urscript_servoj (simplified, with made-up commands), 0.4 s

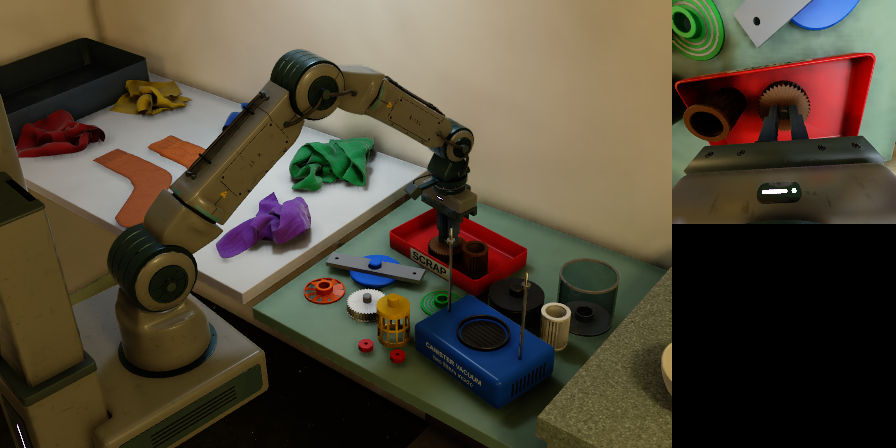R joints 6 49 -3 80 3 50 -6, 661 -93 826, 1 0 -100, 7 100 0, 15. Torso joints 470. Base. Camera -426 -1059 1792, 54 65 -54, 75 -66 -5
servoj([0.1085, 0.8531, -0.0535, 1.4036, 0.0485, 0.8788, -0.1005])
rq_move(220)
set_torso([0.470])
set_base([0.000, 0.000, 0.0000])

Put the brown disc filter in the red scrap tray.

servoj([0.1085, 0.8584, -0.0532, 1.4071, 0.0487, 0.8699, -0.1006])
rq_move(232)
set_base([0.000, 0.000, -0.0001])
